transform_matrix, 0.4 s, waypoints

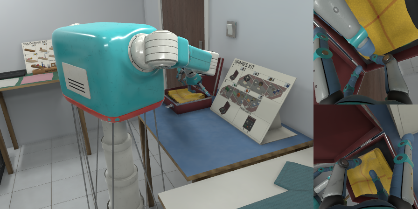R 587 76 105, 52 20 -83, -85 16 -50, 29, tips 0 -22 123, 92 0 112, 0 21 123, -96 0 108. L 639 198 103, 18 -2 -98, -97 16 -18, 29, tips 0 21 123, 96 0 109, 0 -21 123, -96 0 108. Base. Camera -512 -917 620, 58 72 -37, 76 -65 -7
right matrix: -0.038 -0.850 0.525 0.587 -0.967 0.164 0.196 0.076 -0.253 -0.500 -0.828 0.105; gripper: 0.029; thumb: 0.000 -0.022 0.123; index: 0.092 0.000 0.112; middle: 0.000 0.021 0.123; ring: -0.096 0.000 0.108
left matrix: -0.157 -0.971 0.182 0.639 -0.988 0.155 -0.025 0.198 -0.004 -0.184 -0.983 0.103; gripper: 0.029; thumb: 0.000 0.021 0.123; index: 0.096 0.000 0.109; middle: 0.000 -0.021 0.123; ring: -0.096 0.000 0.108
base: 0.000 0.000 0.000

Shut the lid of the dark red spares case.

right matrix: 0.073 -0.862 0.501 0.561 -0.977 0.038 0.209 0.054 -0.199 -0.505 -0.840 0.164; gripper: 0.030; index: 0.096 0.000 0.108; ring: -0.096 0.000 0.109
left matrix: -0.157 -0.971 0.181 0.624 -0.988 0.154 -0.026 0.183 -0.003 -0.183 -0.983 0.179; gripper: 0.030; index: 0.096 0.000 0.108; middle: 0.000 -0.021 0.124
